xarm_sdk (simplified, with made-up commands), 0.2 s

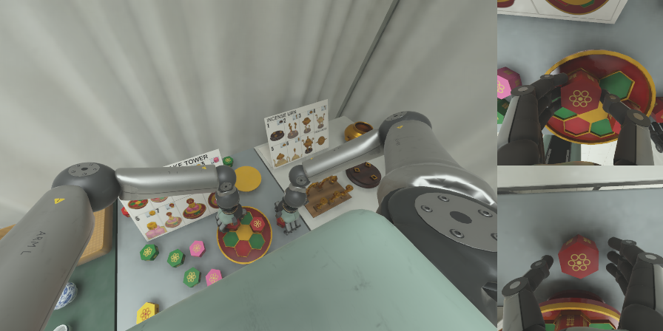R 302 -295 33, 1 0 -100, -100 -5 -1, 84, tips 0 -52 145, 23 50 146, 0 50 147, -23 50 147. L 374 -75 83, 0 1 -100, 0 -100 -1, 52, tips 0 36 145, 23 -27 146, 0 -33 146, -23 -31 147. Base. Camera 123 -34 788, 56 -26 -79, -42 -91 0
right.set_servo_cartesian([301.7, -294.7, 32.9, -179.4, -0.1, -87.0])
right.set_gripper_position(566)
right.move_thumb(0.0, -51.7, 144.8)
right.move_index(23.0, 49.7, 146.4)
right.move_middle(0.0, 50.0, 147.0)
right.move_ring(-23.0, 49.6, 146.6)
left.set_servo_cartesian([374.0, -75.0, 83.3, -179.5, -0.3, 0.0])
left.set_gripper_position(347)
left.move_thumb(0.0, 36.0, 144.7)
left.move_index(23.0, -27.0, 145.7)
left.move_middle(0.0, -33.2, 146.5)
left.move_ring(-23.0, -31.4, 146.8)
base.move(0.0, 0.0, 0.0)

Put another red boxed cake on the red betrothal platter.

right.set_servo_cartesian([301.7, -294.9, 32.9, -179.4, -0.1, -87.0])
right.set_gripper_position(535)
right.move_thumb(0.0, -45.7, 144.8)
right.move_index(23.0, 45.7, 146.4)
right.move_middle(0.0, 48.0, 146.0)
right.move_ring(-23.0, 45.6, 146.6)
left.set_servo_cartesian([374.5, -74.6, 82.5, -179.6, -0.3, 0.0])
left.set_gripper_position(247)
left.move_thumb(0.0, 32.0, 144.7)
left.move_index(23.0, -26.3, 145.6)
left.move_middle(0.0, -29.2, 146.5)
left.move_ring(-23.0, -28.4, 146.8)
